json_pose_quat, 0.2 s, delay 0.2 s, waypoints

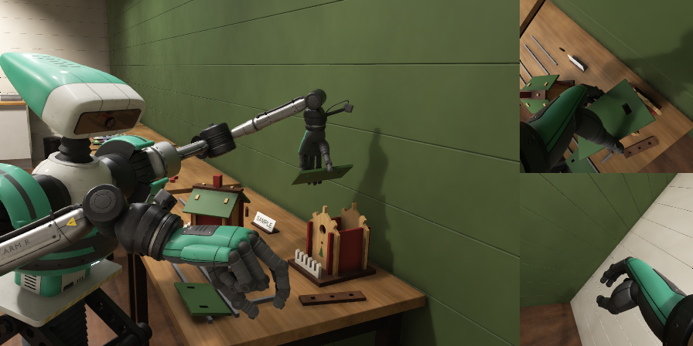R 596 -284 296, 55 7 -84, 83 11 55, 25, tips 15 27 125, 24 67 126, 7 67 125, -10 40 66, -21 39 59. L 520 500 280, 33 -40 -85, 43 -74 52, 96, tips 15 10 124, 21 -106 124, 4 -103 125, -13 -104 122, -28 -99 105. Base. Camera 748 -763 576, -31 92 -23, 95 32 2
{"right": {"position": [0.596, -0.284, 0.296], "rotation": [0.189, 0.632, 0.720, 0.216], "gripper": 0.025, "thumb": [0.015, 0.027, 0.125], "index": [0.024, 0.067, 0.126], "middle": [0.007, 0.067, 0.125], "ring": [-0.010, 0.040, 0.066], "little": [-0.021, 0.039, 0.059]}, "left": {"position": [0.520, 0.500, 0.280], "rotation": [0.247, 0.926, 0.263, 0.109], "gripper": 0.096, "thumb": [0.015, 0.010, 0.124], "index": [0.021, -0.106, 0.124], "middle": [0.004, -0.103, 0.125], "ring": [-0.013, -0.104, 0.122], "little": [-0.028, -0.099, 0.105]}, "base": [0.000, 0.000, 0.000]}

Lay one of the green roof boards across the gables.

{"right": {"position": [0.596, -0.284, 0.295], "rotation": [0.185, 0.635, 0.720, 0.211], "gripper": 0.024, "ring": [-0.010, 0.040, 0.065]}, "left": {"position": [0.519, 0.524, 0.253], "rotation": [0.257, 0.899, 0.335, 0.115], "gripper": 0.085, "thumb": [0.014, 0.001, 0.126], "index": [0.021, -0.102, 0.125], "middle": [0.004, -0.100, 0.125], "ring": [-0.013, -0.101, 0.123]}}
